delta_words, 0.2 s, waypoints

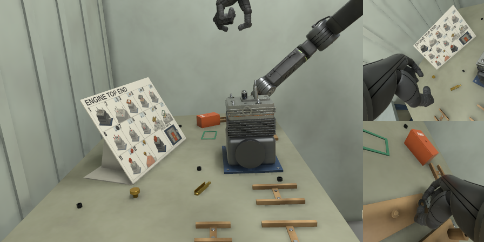R 253 430 1363, 0 100 0, -57 0 82, 7, tips 14 24 91, 15 51 92, 5 37 54, -9 35 49, -18 34 45. L 122 16 792, 0 100 0, 90 0 -43, 14, tips 14 -21 91, 14 -58 91, 5 -37 63, -8 -33 56, -18 -33 50. Base. Camera 1184, -2 27 96, 100 8 0

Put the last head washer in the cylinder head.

R left 3 up 32 near 8 ccw 1 close 7t500504498i500496498m500500500r500500500l500500500 L right 0 tipaway 0 open 1t500500500i500500500m500500499r500500500l500500499 B500500500
